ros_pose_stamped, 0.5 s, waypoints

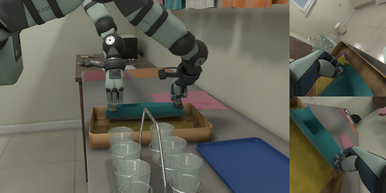R 580 -159 65, 0 0 -100, 17 99 0, 0, tips 14 48 99, 20 54 105, 4 31 99, -8 36 47. L 383 -125 67, 0 0 -100, 17 99 0, 0, tips 13 -34 104, 15 -45 105, 5 -37 104, -8 -36 47. Base. Camera 245 -889 342, 29 91 -29, 95 -30 0
right_pose: {position: {x: 0.5800, y: -0.1592, z: 0.0653}, orientation: {x: 0.083, y: 0.997, z: -0.002, w: 0.002}}
right_gripper: {position: 0.0000}
right_thumb: {thumb_x: 0.0143, thumb_y: 0.0480, thumb_z: 0.0993}
right_index: {index_x: 0.0200, index_y: 0.0539, index_z: 0.1045}
right_middle: {middle_x: 0.0039, middle_y: 0.0307, middle_z: 0.0990}
right_ring: {ring_x: -0.0083, ring_y: 0.0361, ring_z: 0.0467}
left_pose: {position: {x: 0.3828, y: -0.1247, z: 0.0671}, orientation: {x: -0.084, y: -0.997, z: 0.002, w: 0.002}}
left_gripper: {position: 0.0000}
left_thumb: {thumb_x: 0.0132, thumb_y: -0.0339, thumb_z: 0.1035}
left_index: {index_x: 0.0148, index_y: -0.0452, index_z: 0.1045}
left_middle: {middle_x: 0.0048, middle_y: -0.0367, middle_z: 0.1037}
left_ring: {ring_x: -0.0084, ring_y: -0.0361, ring_z: 0.0467}
base: {forward: 0.0000, left: 0.0000, turn_left: 0.000}

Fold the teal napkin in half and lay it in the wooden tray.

right_pose: {position: {x: 0.5751, y: -0.1937, z: 0.0428}, orientation: {x: 0.082, y: 0.997, z: -0.002, w: 0.001}}
right_gripper: {position: 0.0006}
right_thumb: {thumb_x: 0.0163, thumb_y: 0.0622, thumb_z: 0.0901}
right_index: {index_x: 0.0181, index_y: 0.0418, index_z: 0.1002}
right_middle: {middle_x: 0.0032, middle_y: 0.0279, middle_z: 0.0971}
right_ring: {ring_x: -0.0082, ring_y: 0.0354, ring_z: 0.0473}
left_pose: {position: {x: 0.3752, y: -0.1598, z: 0.0443}, orientation: {x: -0.083, y: -0.997, z: 0.003, w: 0.001}}
left_thumb: {thumb_x: 0.0166, thumb_y: -0.0603, thumb_z: 0.0888}
left_index: {index_x: 0.0168, index_y: -0.0322, index_z: 0.0987}
left_middle: {middle_x: 0.0033, middle_y: -0.0261, middle_z: 0.0954}
left_ring: {ring_x: -0.0083, ring_y: -0.0359, ring_z: 0.0468}
base: {forward: 0.0000, left: 0.0001, turn_left: 0.000}
